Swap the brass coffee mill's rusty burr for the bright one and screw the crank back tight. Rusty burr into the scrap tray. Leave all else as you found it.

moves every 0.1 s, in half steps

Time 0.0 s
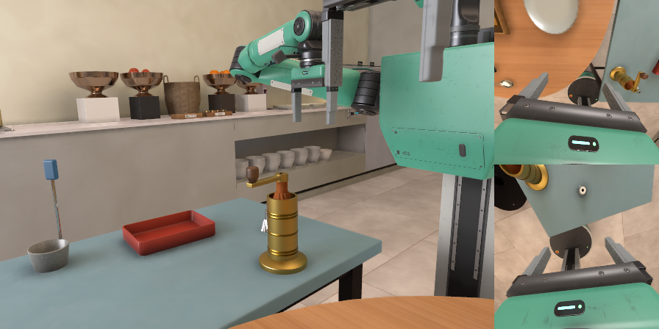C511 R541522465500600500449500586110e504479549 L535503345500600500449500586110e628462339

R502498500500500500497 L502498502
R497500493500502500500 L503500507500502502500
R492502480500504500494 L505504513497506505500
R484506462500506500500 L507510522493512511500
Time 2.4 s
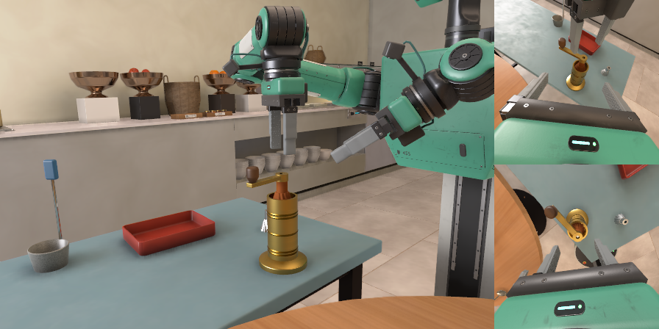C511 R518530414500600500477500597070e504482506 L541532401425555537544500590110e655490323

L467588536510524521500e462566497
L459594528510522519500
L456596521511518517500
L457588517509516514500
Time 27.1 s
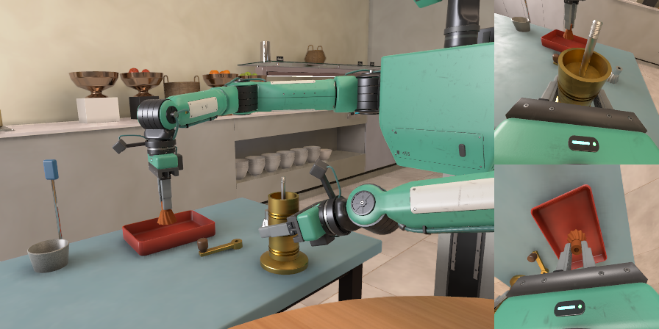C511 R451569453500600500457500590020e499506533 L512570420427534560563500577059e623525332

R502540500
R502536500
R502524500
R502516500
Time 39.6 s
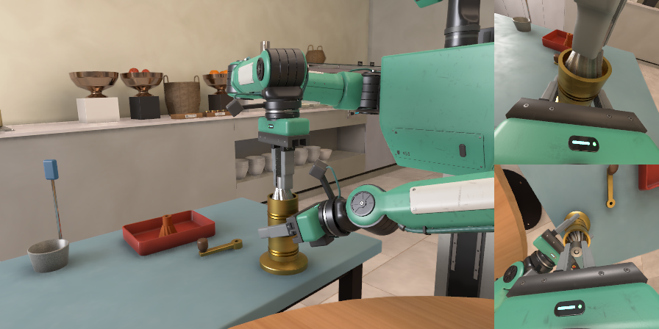C511 R518548414500600500457500590020e502494506 L512570420427534560563500577059e622525332

R502508502
R500508502
R500510502
R500508502
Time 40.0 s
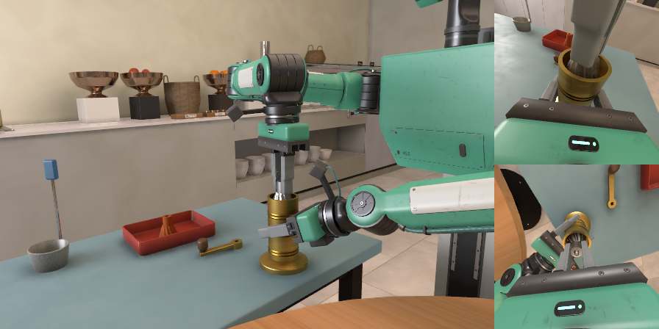C511 R518550414500600500457500590020e502495506 L512570420427534560563500577059e622525332

R502504502
hold
hold
R500498502 L500498502
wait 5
R502502502
R502506502
R502508502
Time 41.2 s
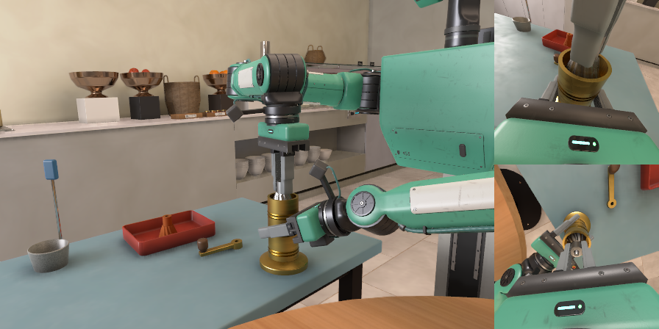C511 R518550414500600500457500590020e502495506 L512570420427534560563500577059e622524332

R502512502
hold
hold
R500498502
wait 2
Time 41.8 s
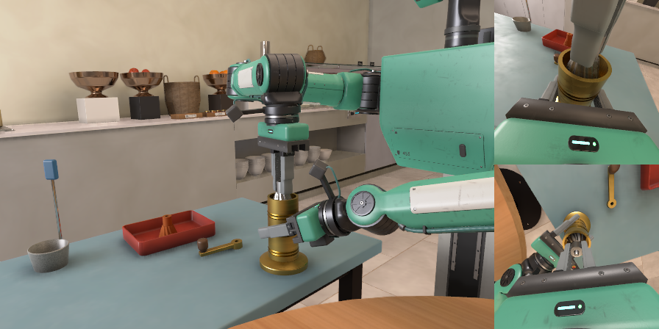C511 R517550414500600500457500590020e502495506 L512570419427534559563500577059e622524332

L502498502
hold
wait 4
R502498502500500500520
hold
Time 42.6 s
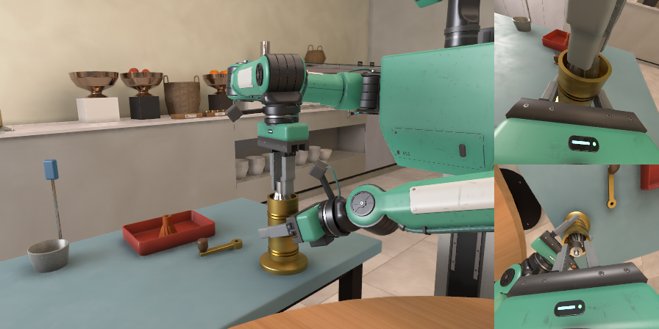C511 R517550414500600500457500590039e502495506 L512570419427534559563500577059e622524332

hold
hold
R502494502
R502486502
R499464504
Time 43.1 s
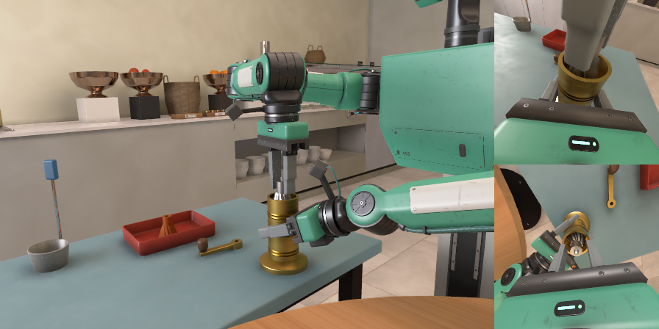C511 R517549414500600500457500590040e502495506 L512570419427534559563500577059e622524332

R497438505
R481434522498500500508
R453452547
R435492559500500500505
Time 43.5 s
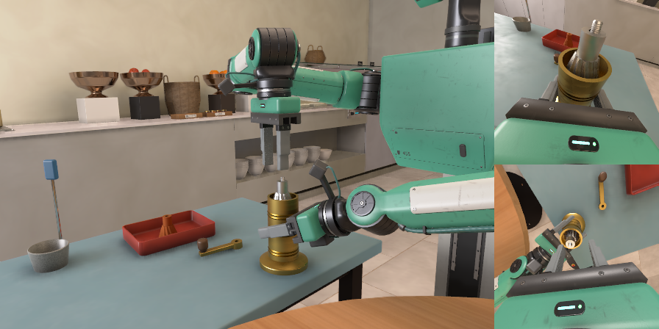C511 R513537419500600499457501590048e501490512 L512570419427534560563500577059e622524332

R438536558
R450572548
R461590538
R468596532
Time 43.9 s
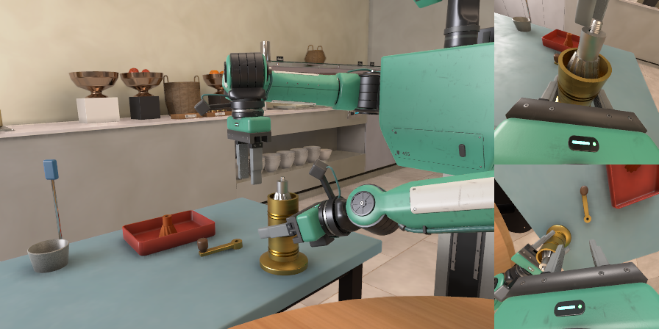C511 R501550429500600499457501590050e499497522 L512570419427534559563500577059e623524332

R471598530e496542526
R473592529e498540520
R476584523
R486568515
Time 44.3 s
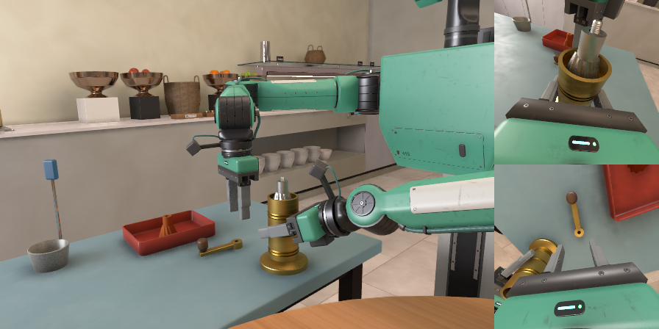C511 R495570434500600499457500590050e498506527 L512570419427534560563500577059e623524332

R494548509
R499528504
hold
hold
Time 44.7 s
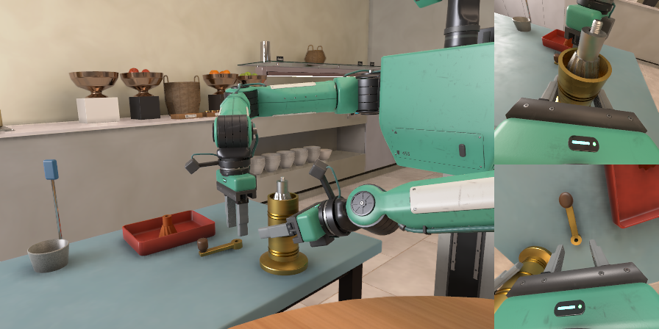C511 R494577435500600500457500590050e499510528 L512570419427534559563500577059e622524332

hold
hold
R500508500500498498497
R500520500503498497500
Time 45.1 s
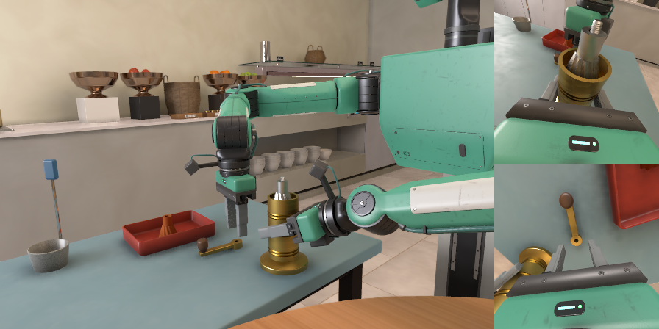C511 R494578435501600500457500590047e499510528 L512570419427534559563500577059e622524332

R500532500503498495495
R500534500503498495493
R500532500
R502522500501500496500
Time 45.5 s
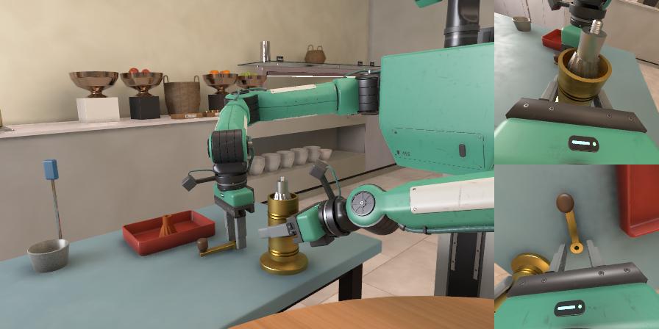C511 R493585435504600502456500590040e499514525 L512570419427534559563500577059e623524332

R502512502500500498500
hold
hold
R502498500500500500460
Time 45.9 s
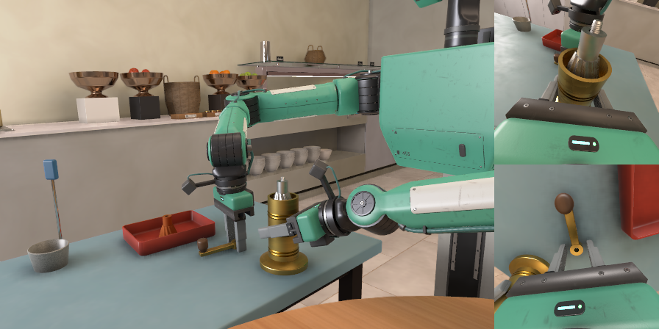C511 R493586435505600502456500590040e499515525 L512570419427534559563500577059e623524332

hold
hold
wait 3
R502494502
R502482502
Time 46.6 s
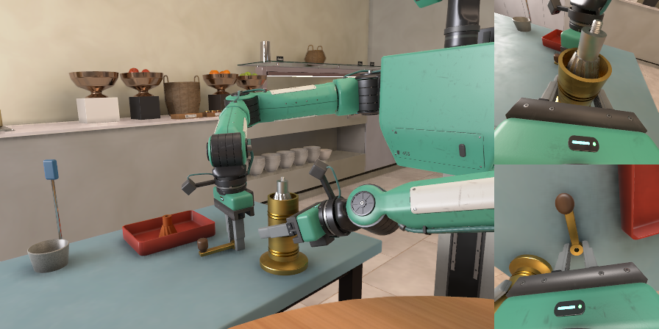C511 R493586435505600502456500590024e499515525 L512570419427534559563500577059e623524332

R502464500500498500500
R505440495500490502500
R508420492500482502500
R515410487498472502500
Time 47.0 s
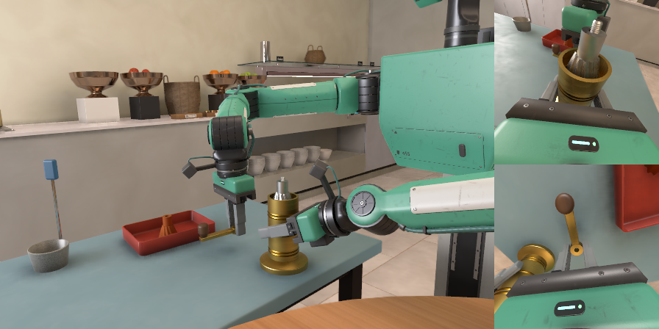C511 R494575434504600502450500586024e499510525 L512570419427534559563500577059e623524332

R520408486498466502500
R520408484500464502500e502456484
R520410484500462502500e503454478
R520410482498462502500e504456482
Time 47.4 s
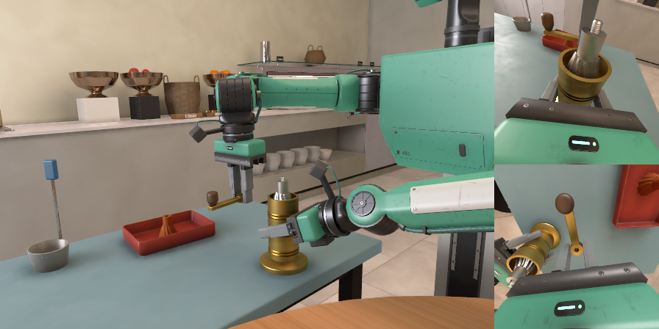C511 R498556431502600502429500570024e499500522 L512570419427534559563500577059e623524332

R522410483498462502500
R527418481498464502500
R532430475498464502500
R545452463498462502500
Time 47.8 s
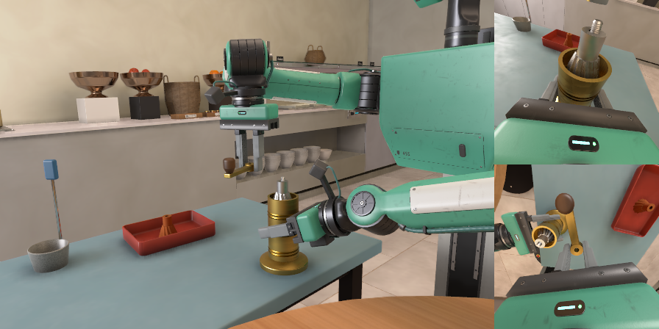C511 R504540426501600501413500549024e500492518 L512570419427534559563500577059e622524332

R553470455498462502500
R558486454498466500500
R555496457498472500500
R540510470498482500500
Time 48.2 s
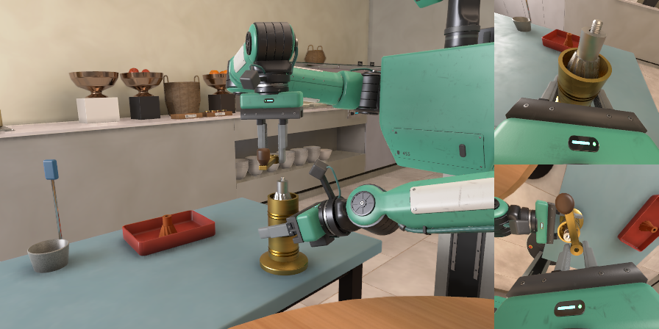C511 R515536417500600500403500526024e502491508 L512570419427534559563500577059e622525332

R522518484498490502500
R507514497
hold
R502498502500500500500
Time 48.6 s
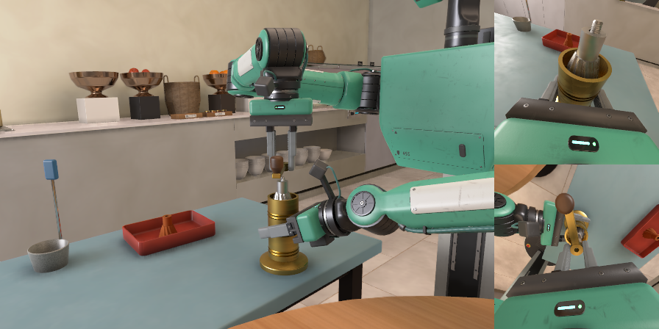C511 R517539414500600500402500521024e502492506 L512570419427534559563500577059e622525332

hold
hold
R500506502
R502514502
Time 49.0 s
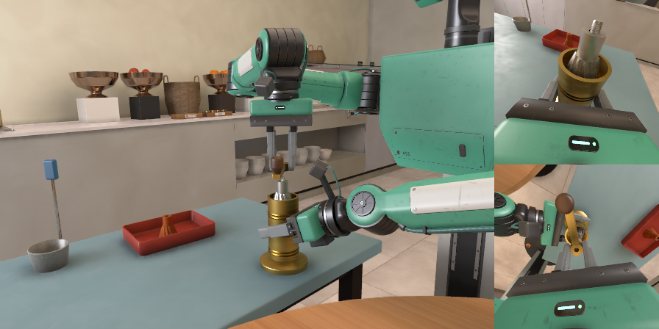C511 R517539414500600500402500521024e502492506 L512570419427534559563500577059e622524332

R502516502
R502512502
R502510502
R502510502500506500500
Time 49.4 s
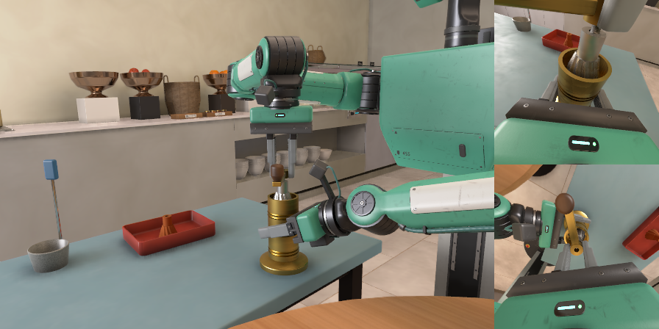C511 R517543414500600500402500521024e502494506 L512570419427534559563500577059e622524332

R502504502500544500500e500498498
R501502504500586500500
R501502504500606500500
R501502504500610500500e502490500
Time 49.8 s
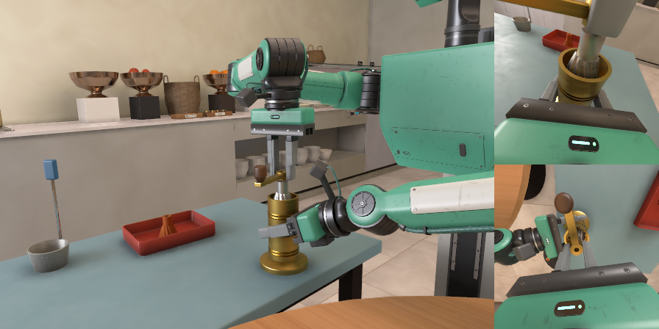C511 R518543414500600500425500566024e502493506 L512570419427534560563500577059e622524332

R501502506500610500500
R501500506500602500500
R501496506500566500500
R501490506
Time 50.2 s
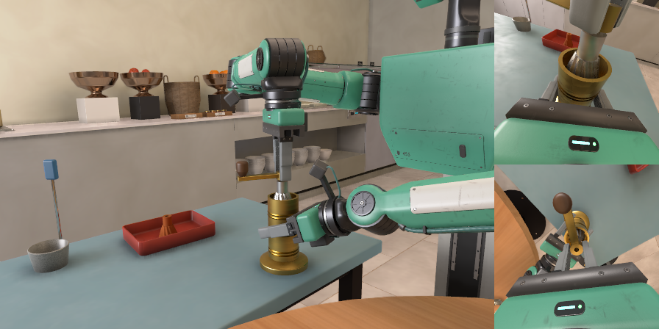C511 R518543414500600499482501598024e502491506 L512570419427534560563500577059e622524332

hold
R501490504
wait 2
R501492504500500500510 L500502502
R501492504500500500507 L500504502
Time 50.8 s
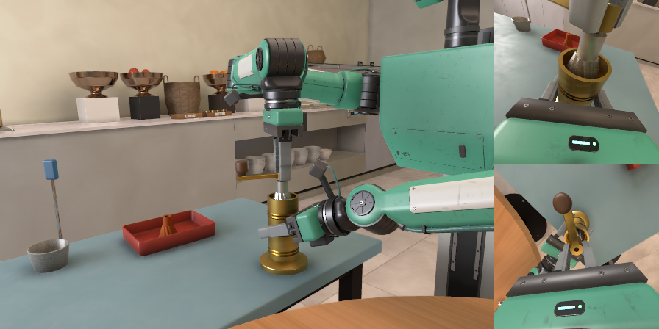C511 R518543414500600499484501599032e502491507 L512570419428534560564500577059e622524332

R501484504 L500506502
R500478500 L500510502
R497470495 L500512502
R492470490502500498469 L502514502
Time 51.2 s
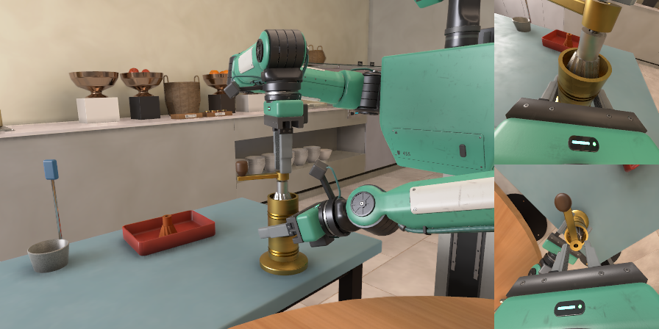C511 R518539414500600499484501599031e503489506 L512570419427534560563500577059e622524332

R483480478
R477494466500500500500
R478516470
R486536482
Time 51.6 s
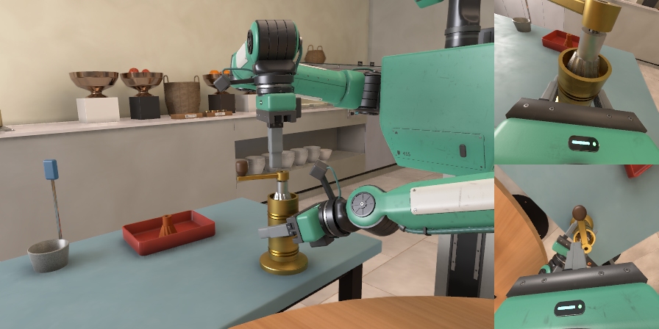C511 R514537408500600500484500599000e504489501 L512570420427534560563500577059e622525332

R491542494
R496534499
R490520510500498500500
R481508522500494500500
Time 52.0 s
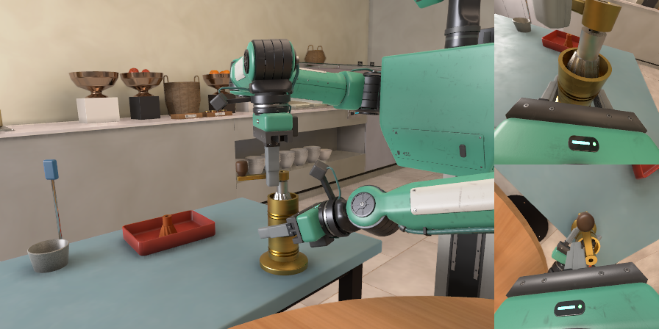C511 R512545408500600500483500599000e504493500 L512570420427533560563500577059e622525332

R478500542500490500500e489500539
R484498562500488502500e487494559
R512498574500486500500
R550498569500484500500
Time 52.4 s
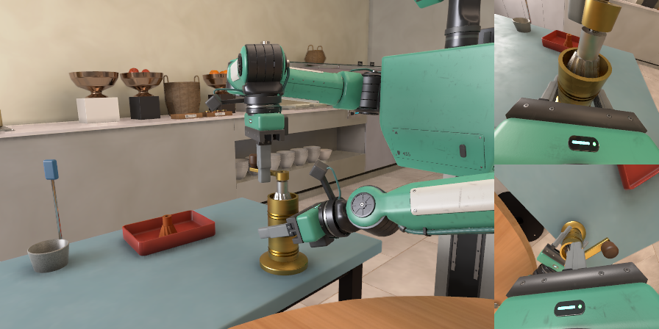C511 R510545419500600500475500597000e501492511 L512570420427533560563500577059e622525332

R578498534500482500500
R588498493500480500500
R568498446500480498500
R535500420500480498500
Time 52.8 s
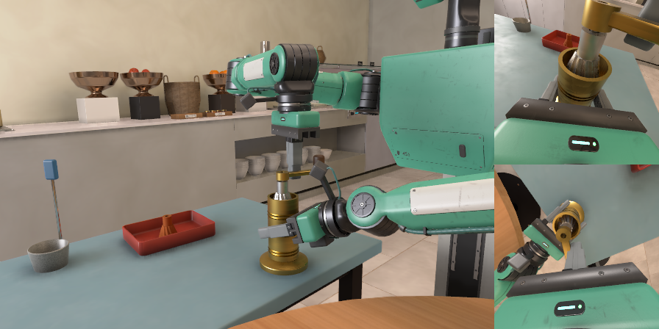C511 R525545419500600500462500593000e502492508 L512570420427533560563500577059e622525332

R486500415500482498500
R445500434500482500500
R417498479498482500500
R413498523498480502500
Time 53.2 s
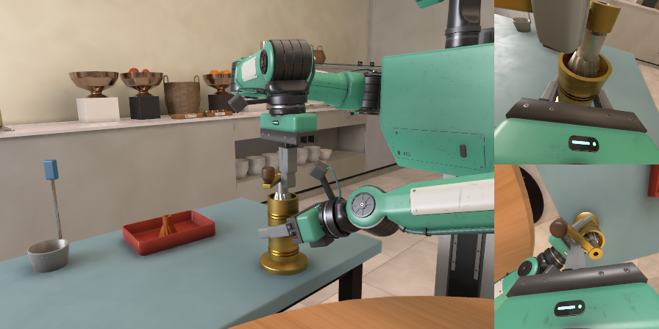C511 R517545406501600500450500587000e504493498 L512570420427533560563500577059e622525332

R438498566498482502500e481500565
R478498587500482500500e480498580 L502514502
R529498582500482500500e486496573
R565498558500482500500
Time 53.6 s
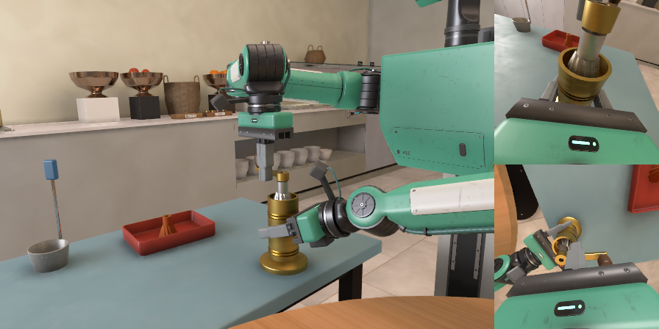C511 R511545420500600499439501579000e501493513 L512570420427533560564500577059e622524332

R585500513502480500500
R581498467500480500500
R553500430500482498500
R511500414500482498500
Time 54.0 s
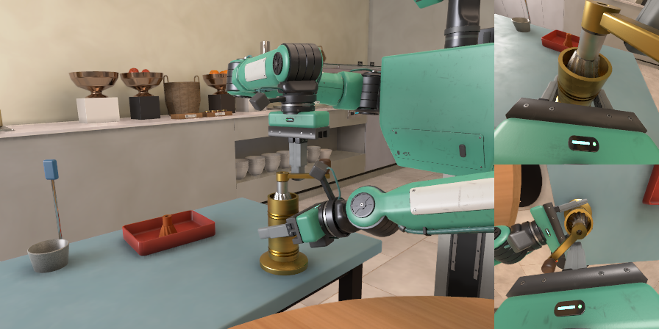C511 R526545416500600500428500570000e502493506 L512570420427534560564500577059e622524332

R461498426500482500500
R428500455500482500500
R416500501498482500500
R424500546498480500500
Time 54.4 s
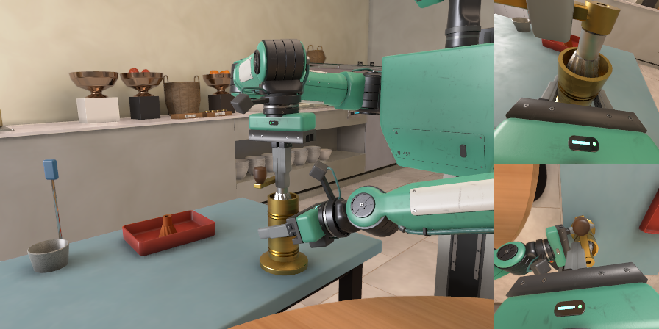C511 R515545406501600500420501559000e504494499 L512571420427534560564500577059e622525332

R455498580498482502500
R502500589500482502500
R550498569500482502500e490496553
R579498539500480500500e498492520
